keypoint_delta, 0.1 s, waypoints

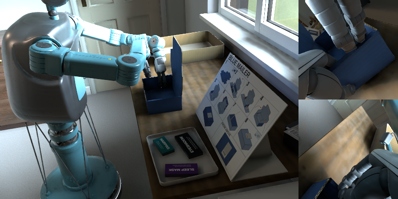R -71 617 1307, 19 98 -10, -8 12 99, 0, tips 14 41 124, 21 49 125, 4 49 125. L -6 685 1328, 0 100 -6, -15 6 99, 3, tips 15 -50 120, 21 -68 124, 3 -69 124. Base. Camera 1457, -5 50 86, 99 10 0

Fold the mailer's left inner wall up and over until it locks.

R501510499498501500499501500t501503499i500500500m500500500 L500501500501499496500500505t504478486i500517494m500511496 B500500500
